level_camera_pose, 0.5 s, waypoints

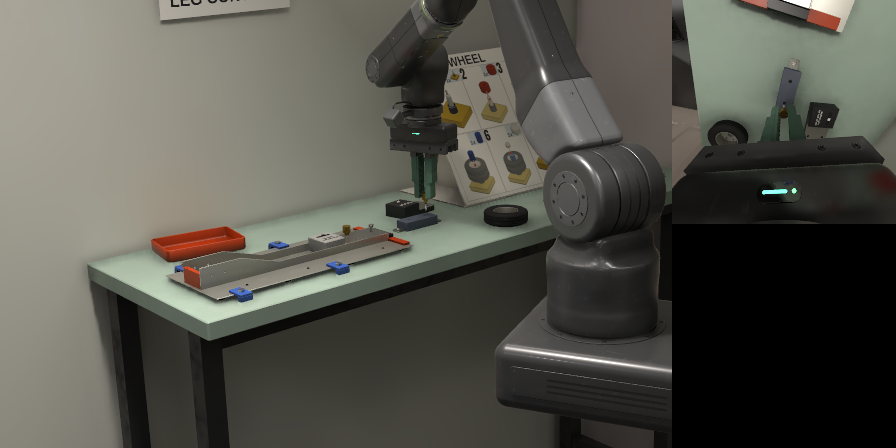R 134 474 1910, 0 100 0, -83 0 56, 11. Camera 535, -1 27 96, 100 5 0
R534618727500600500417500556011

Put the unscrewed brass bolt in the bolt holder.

R534621728500600500417500556000
